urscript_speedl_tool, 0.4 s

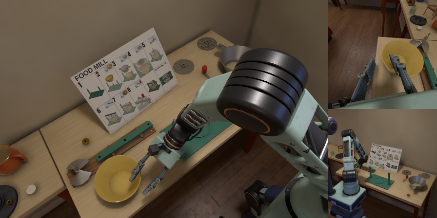R -135 729 212, -60 66 -45, -74 -25 63, 50. Base. Camera 850, -7 82 57, 100 8 0

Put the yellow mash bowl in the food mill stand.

speedl(in_tool([0.006, 0.003, 0.010, 0.00, 0.00, 0.00]), a=5)
rq_move(163)
set_base([0.000, 0.000, 0.000])
